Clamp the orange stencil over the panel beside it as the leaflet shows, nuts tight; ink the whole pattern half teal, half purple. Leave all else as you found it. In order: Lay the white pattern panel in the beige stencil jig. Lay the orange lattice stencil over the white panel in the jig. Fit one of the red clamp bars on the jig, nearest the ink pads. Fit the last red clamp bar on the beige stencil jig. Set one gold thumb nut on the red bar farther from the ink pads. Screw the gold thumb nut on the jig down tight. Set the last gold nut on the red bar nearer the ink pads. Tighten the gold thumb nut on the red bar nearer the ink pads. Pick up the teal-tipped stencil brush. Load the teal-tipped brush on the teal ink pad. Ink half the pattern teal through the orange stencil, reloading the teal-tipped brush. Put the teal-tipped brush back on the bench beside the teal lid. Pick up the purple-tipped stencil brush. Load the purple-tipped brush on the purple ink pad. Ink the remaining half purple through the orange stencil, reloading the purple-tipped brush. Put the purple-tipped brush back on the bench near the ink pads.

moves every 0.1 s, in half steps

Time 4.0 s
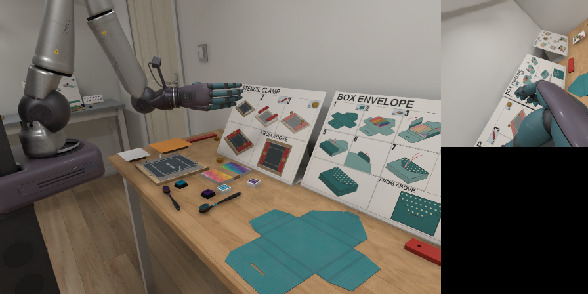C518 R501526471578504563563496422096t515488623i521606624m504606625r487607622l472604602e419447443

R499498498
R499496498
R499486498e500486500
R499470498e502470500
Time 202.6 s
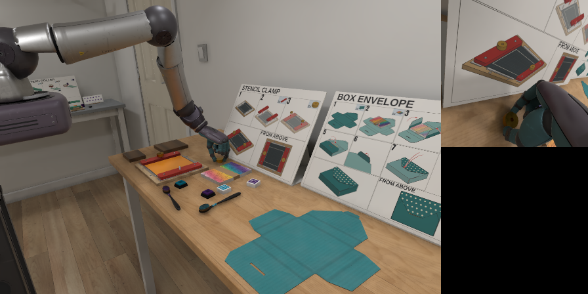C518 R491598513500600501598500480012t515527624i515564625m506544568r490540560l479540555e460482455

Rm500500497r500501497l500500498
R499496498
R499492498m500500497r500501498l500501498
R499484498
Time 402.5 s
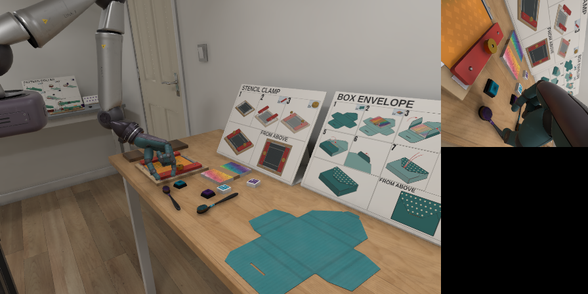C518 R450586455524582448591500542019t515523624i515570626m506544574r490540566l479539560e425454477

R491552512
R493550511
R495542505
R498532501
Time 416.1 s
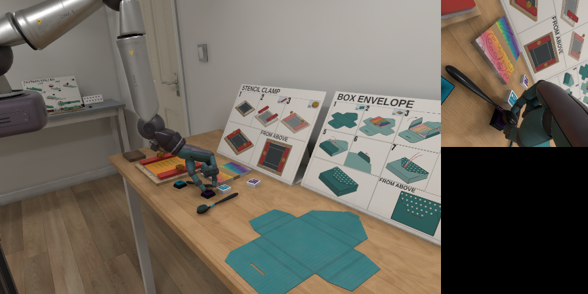C518 R483593447526588459583500555010t515530624i515566625m506544574r490540566l479539560e439459454

Rt500501500i500496500
Rt500503499i500497499
Rt501508498i501492498m500500498r500500498l500500498
Rt502514495i502488496m500500497r500500497l500500497
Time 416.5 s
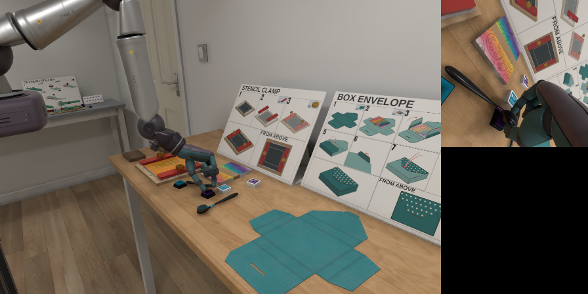C518 R483593447526588459583500555008t515531624i515564625m507544573r490540565l479539559e439459454

Rm500500497l501500497
Rt501514496i502487496m500500497r500500497l501501497
Rm500500497r500500497
Rm500500497l500500498
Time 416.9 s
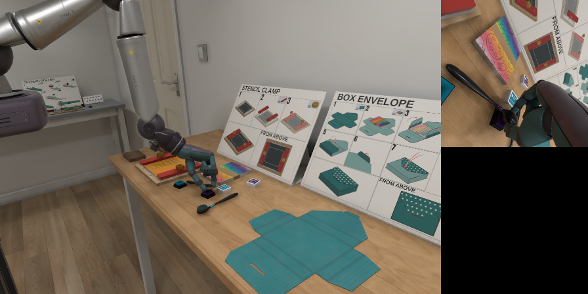C518 R483593447526588459583500555007t515532624i516564625m507544569r490540561l479540555e439459454

Rt501513496m500500497r500500497l500500498
hold
Rm500500497r500501497l500501498
hold
Rm500500497r500501498l500501498
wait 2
Rm500501499r500501499l500501499
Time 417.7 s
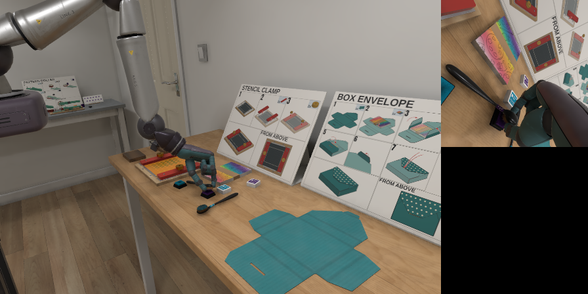C518 R483593447526588459583500555007t515532624i516564625m507545563r490542556l478542551e439459454

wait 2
R501498496507500504500r499502499
R501500496515500508500
R501500494523500514500
R501502494525500517500
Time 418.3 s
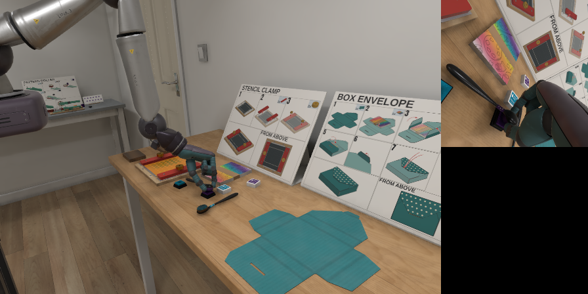C518 R483594447523591466583500555007t515532624i516564625m507545563r490543555l478542551e440458447

R501504494519500513500
R500506498513500507500
R500506500
R500502500
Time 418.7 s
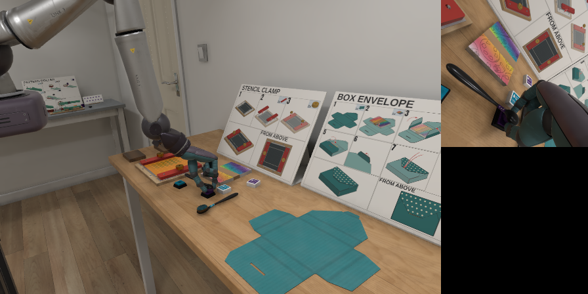C518 R483595447517595474583500555007t515533624i516563625m507545563r490543555l478542551e442457437

R498496500
R498490500
hold
hold
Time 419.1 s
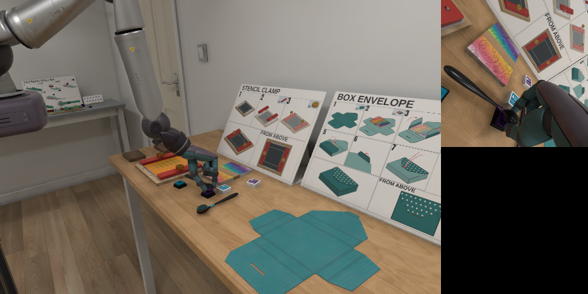C518 R483594447517595474583500555007t515533624i516563625m507545563r490543555l478542551e441456437

R498502500
R498508500
R498508500
hold
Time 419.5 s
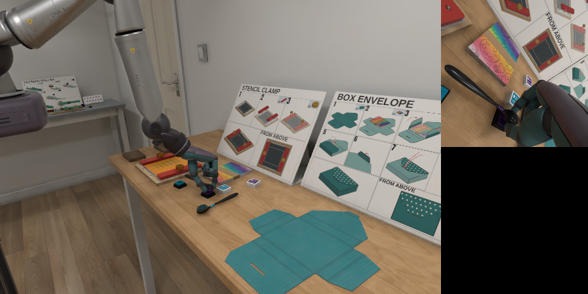C518 R483595447517595474583500555007t515533624i516563625m507545563r490543555l478542551e442457437

hold
hold
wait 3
R499494498501500502500
R499484498505500503500
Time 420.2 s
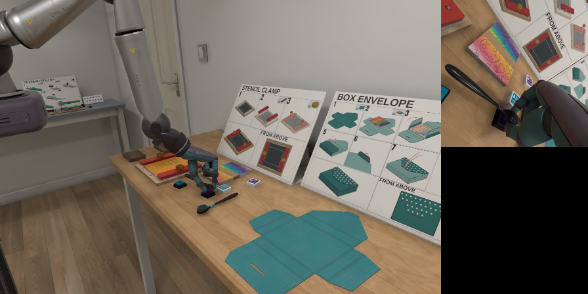C518 R483594447517595475583500555007t515533624i516563625m507545563r490543555l478542551e442457437

R500466498511500507500
R500450498516500510500
R499436506519498513500
R491434518521494514500
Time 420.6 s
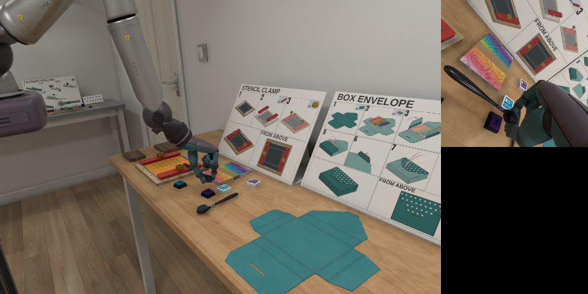C518 R483586448511598484583500556007t515533624i516563625m507545563r490543555l478542551e439450427

R481444545519486513500
R473458567516480512500
R464474592514474512500
R459484607512470511500
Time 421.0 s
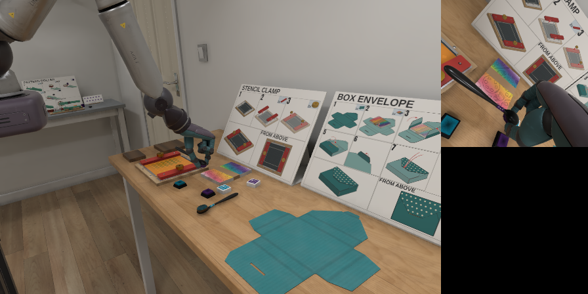C518 R478579460504600494575500566007t515533624i516563625m507545563r490543555l478542551e435445419

R455492614510468511500
R454496618510468509500
R456500617508468508500
R456506617508468508500
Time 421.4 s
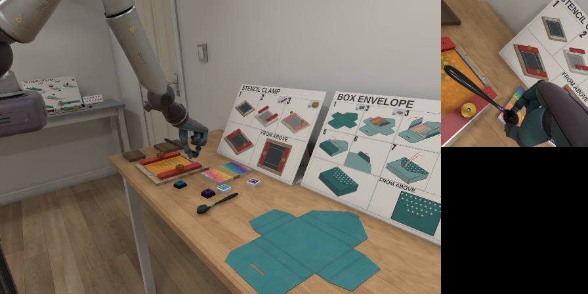C518 R470579481499600500561501579007t515533624i516563625m507545563r490543555l478542551e437448421

R458520611508470510500
R460536603508472510500
R466550584506476508500
R474556564505482505500
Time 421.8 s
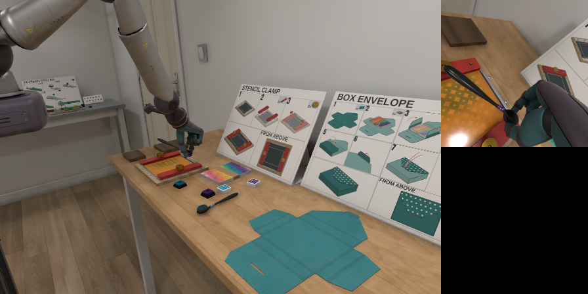C518 R464586499494600503547501588007t515533624i516563625m507545563r490543555l478542551e442458426

R482552539503488503500
R490542522
R496526509502498500500
R497514503
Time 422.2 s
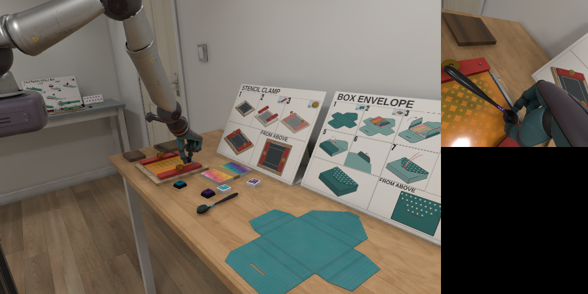C518 R462593503492600504544500590007t515533624i516563625m507545563r490543555l478542551e445467428

hold
hold
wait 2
R497500497
R495500497
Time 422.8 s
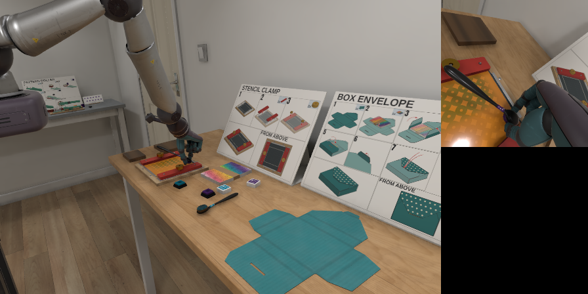C518 R462593503492600504544500590007t515533624i516563625m507545563r490543555l478542551e446468428

R495502497
hold
hold
R498500500
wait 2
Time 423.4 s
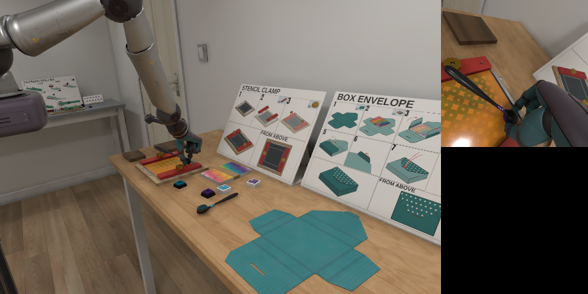C518 R461594502492600504544500590007t515533624i516563625m507545563r490543555l478542551e446468428

R498500500
hold
R500502498
hold
Rt502512497
R498500500
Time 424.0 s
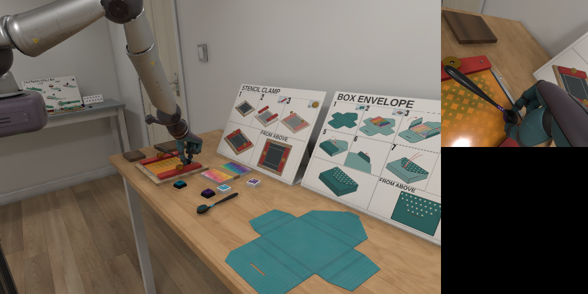C518 R462594502492600504544500590007t515533624i516563625m507545563r490543555l478542551e446468428

hold
R498502500
hold
hold
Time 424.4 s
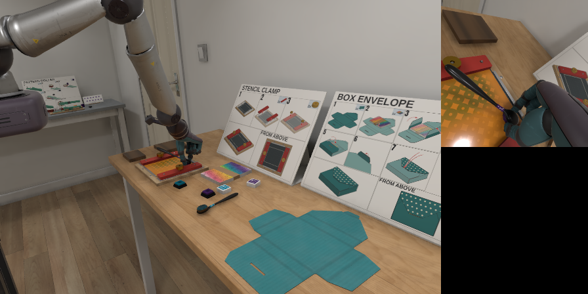C518 R461595502492600504544500590007t516533624i516563625m507545563r490543555l478542551e446469428

R498500500
hold
R498498500
hold
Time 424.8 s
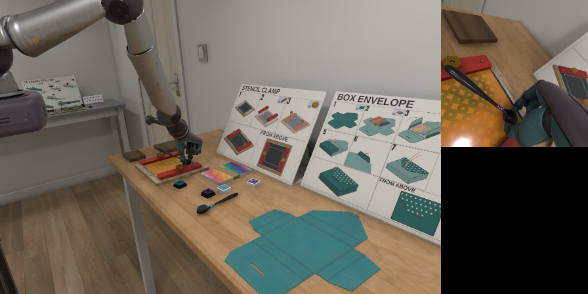C518 R461595502492600504544500590007t516533624i516563625m507545563r490543555l478542551e446469428

hold
hold
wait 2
R492500490500502500500
R483502477500504500500
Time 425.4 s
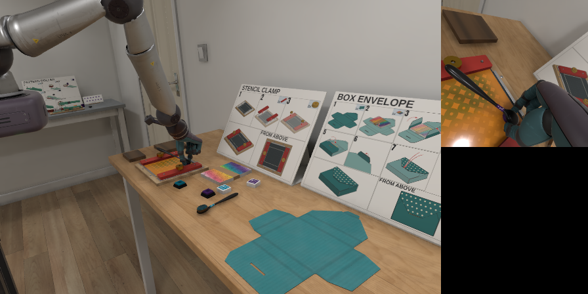C518 R461595502492600504545500590007t516533624i516563625m507545563r490543555l478542551e446469428

R462502464
R441500454
R424500448
R417500444
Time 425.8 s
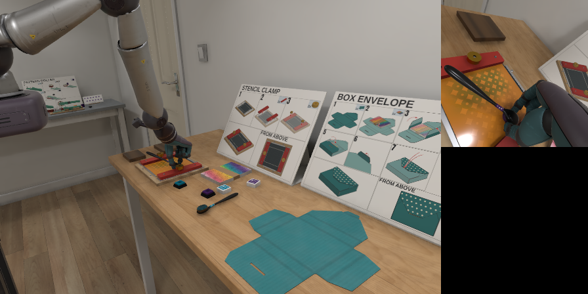C518 R451595494492600504546500589006t516533624i516564625m507545563r490543555l478542551e445465427

R415500444
R419500447
R443492465
R472486487
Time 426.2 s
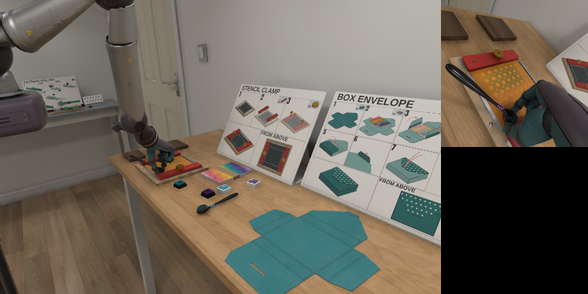C518 R439594486493600504546500589006t516533624i516563625m507545563r490543555l478542551e444462426

R515484520500496500500
R549488550500490500500
R574492568500486500500
R581496572500486500500t500512496
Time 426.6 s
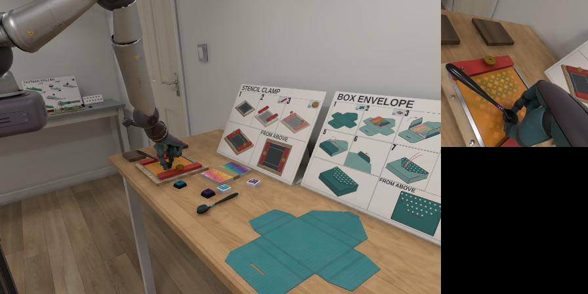C518 R447592495492600503541500591006t516533624i516563625m507545563r490543555l478542551e444462426

R581500570500488500500
R575506564500488500500
R552512546
R525514523
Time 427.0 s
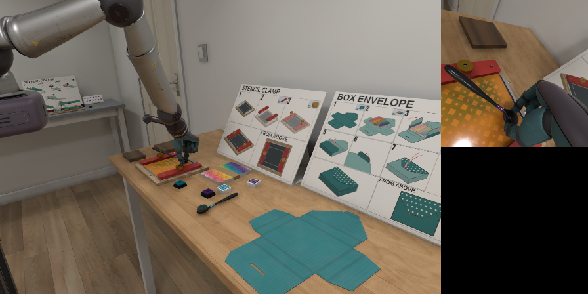C518 R459594505491600503535501594006t516533624i516563625m507545563r490543555l478542551e446470426

R499508504500498500500
R480502489
R457500473
R438500458
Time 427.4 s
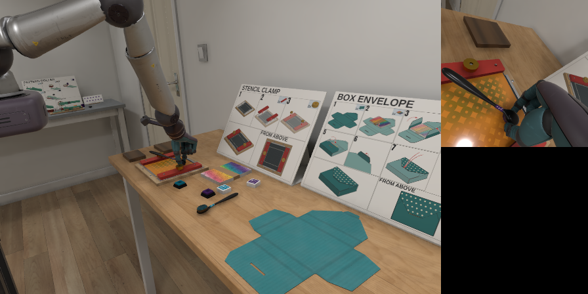C518 R455595503491600502534501594006t515533624i516563625m507545563r490543555l478542551e446471426

R424500450
R417500446
R415500444
R419500447500500500500
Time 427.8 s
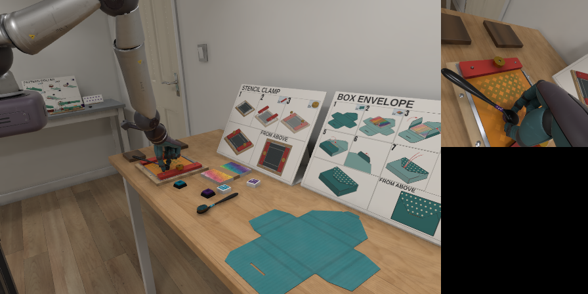C518 R441595493492600503534500594006t515533624i516563625m507545563r490543555l478542551e445465426

R441492463500498500500
R472486487500496500500
R517484523500492500500
R551486550500488500500
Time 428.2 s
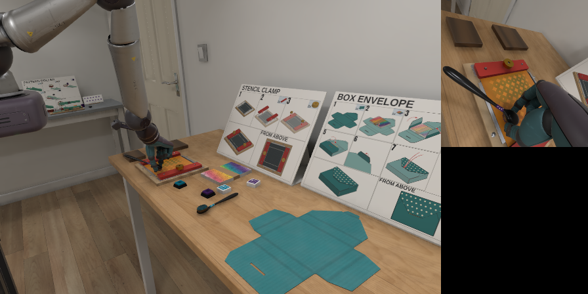C518 R438593492492600503531500595006t515533624i516563625m507545563r490543555l478542551e444462426

R572492568500486500500
R581496572500486500500
R579502571500486500500
R574506566500488500500
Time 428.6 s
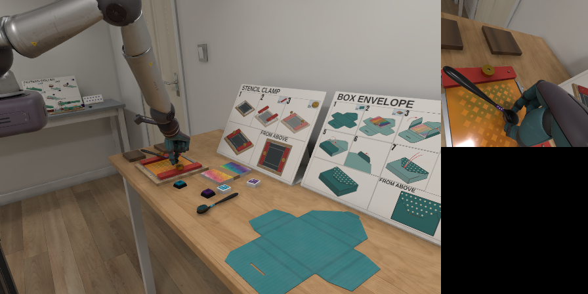C518 R452593505491600501523501597006t515533624i516563625m507545563r490543555l478542551e446470423

R552510546
R525512525502496500500
R499510504
R480504489
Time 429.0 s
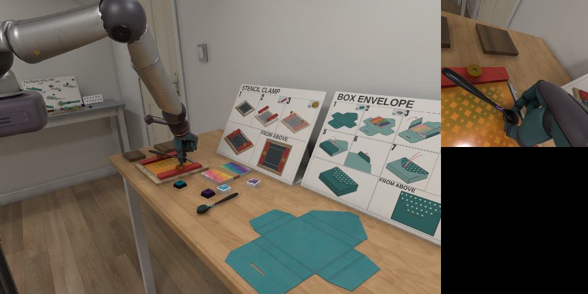C518 R456595509491600502520500598006t515533624i516563625m507545563r490543555l478542551e448479422

R457500473
R438500460
R422500449
R417500444
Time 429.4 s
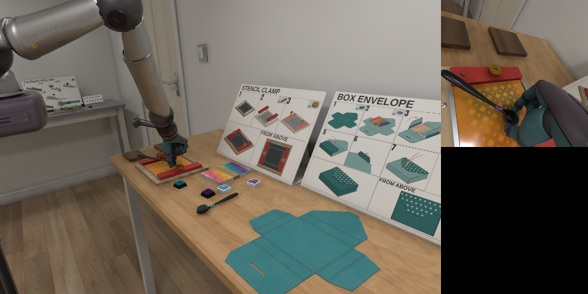C518 R446595502491600502520500598006t515533624i516563625m507545563r490543555l478542551e447473422

R415500444
R421500447
R444494461
R476486480500502500500
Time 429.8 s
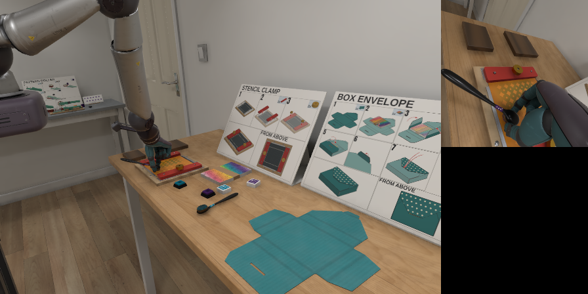C518 R434594494491600502520500598006t515533624i516563625m507545563r490543555l478542551e445466424

R523484508500506500500
R563486530500508500500
R588490543500510500500
R595496547498510500500
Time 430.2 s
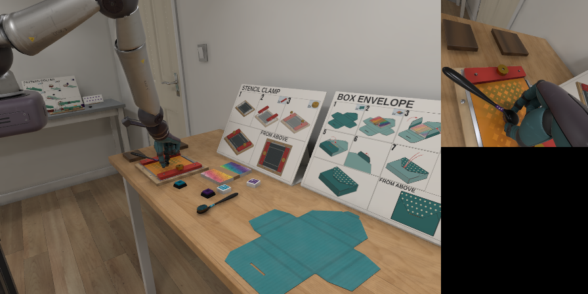C518 R444592499491600502525500597006t515533624i516563625m507545563r490543555l478542551e445466423

R595502547500510500500
R586508544500510500500
R561512530
R532512514
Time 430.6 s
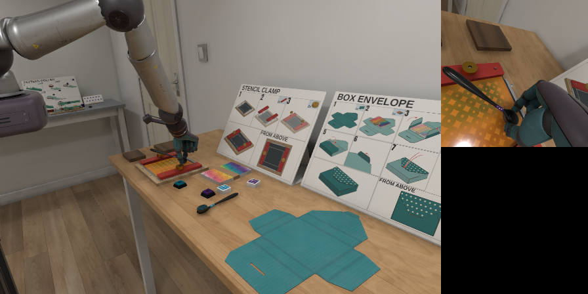C518 R458594506491600502530501595006t515533624i516563625m507545563r490543555l478542551e447473424

R502508499500502498500
R483504487
R457500473
R436500459
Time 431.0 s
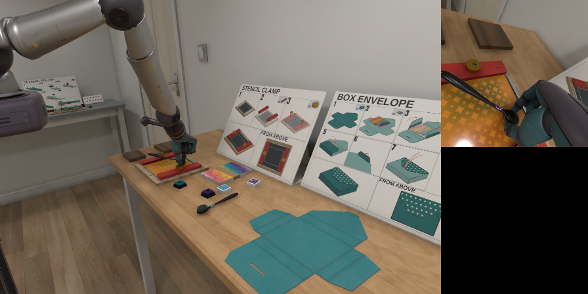C518 R455595504492600503530500595006t515533624i516563625m507545563r490543555l478542551e447472425

R422500449
R417500444
R415500444e493474504
R419500447e494480499
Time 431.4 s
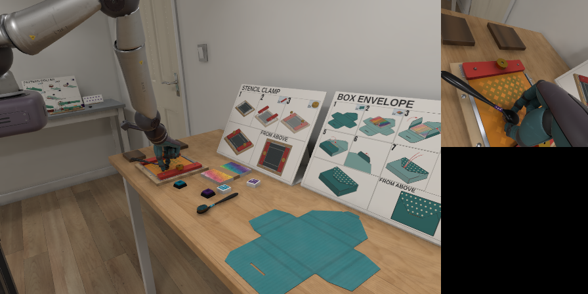C518 R440595494492600503530500595006t515533624i516563625m507545563r490543555l478542551e445466426

R443500463e496490499
R470500480
hold
hold
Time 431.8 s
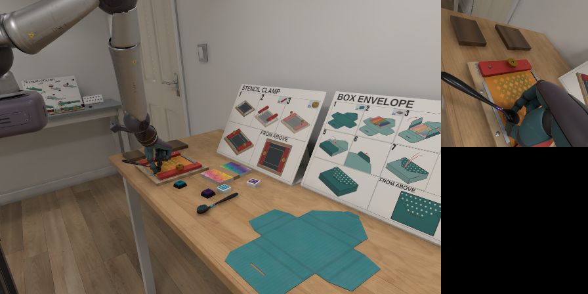C518 R436595491492600503530500595005t514534623i515564625m507545563r490543555l478542551e445464426

hold
R497494497t503509497
R497484497
R496470499
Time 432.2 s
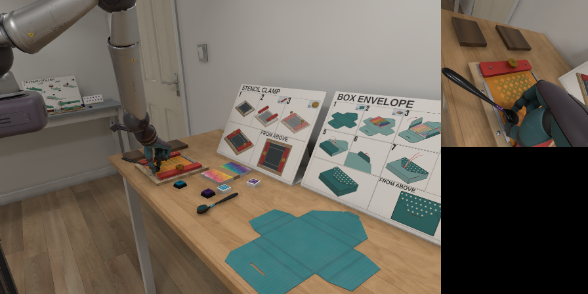C518 R435594491492600502530500595006t515533624i516564625m507545563r490543555l478542551e444463426

R500454500
R505442497500502500500
R511434490500504500500
R524436477499510498500
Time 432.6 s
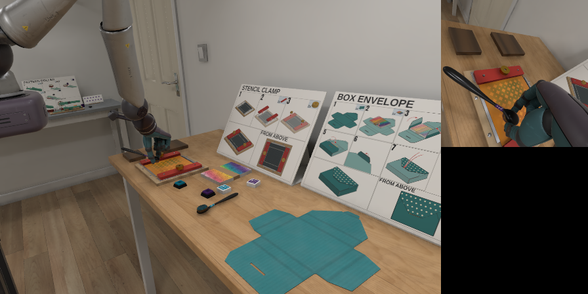C518 R436584490492600503532500595007t516533624i516563625m507545563r490543555l478542551e441455423

R539444460499518498500
R560458443497526495500
R576472428498532493500
R586484419496536493500
